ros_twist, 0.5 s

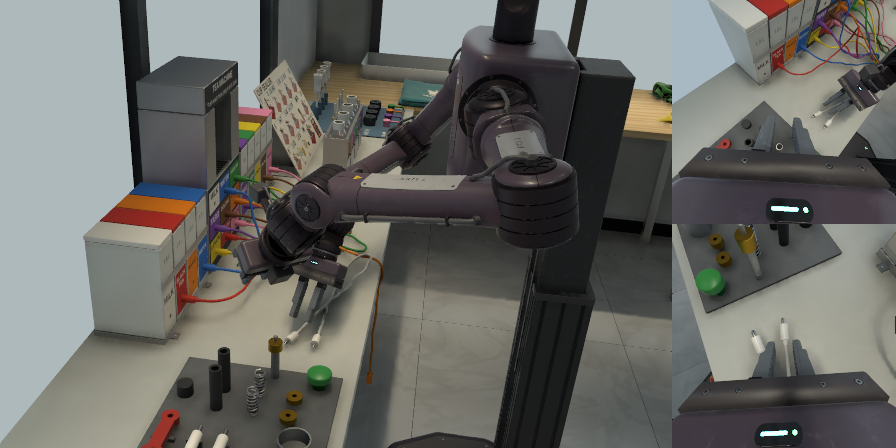R 395 102 816, 21 54 -82, 93 -36 0, 24. L 441 301 1015, 43 -52 -74, -77 -64 0, 24. Base. Camera 181 1315 1620, 11 -89 -44, -99 -15 5

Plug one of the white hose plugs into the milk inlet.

right_twist: {linear: {x: 0.000, y: 0.005, z: 0.008}, angular: {x: 0.00, y: 0.00, z: 0.00}}
right_gripper: {position: 0.024}
left_twist: {linear: {x: 0.000, y: 0.000, z: 0.000}, angular: {x: 0.00, y: 0.00, z: 0.00}}
left_gripper: {position: 0.024}
cmd_vel: {linear: {x: 0.000, y: 0.000}, angular: {z: 0.000}}
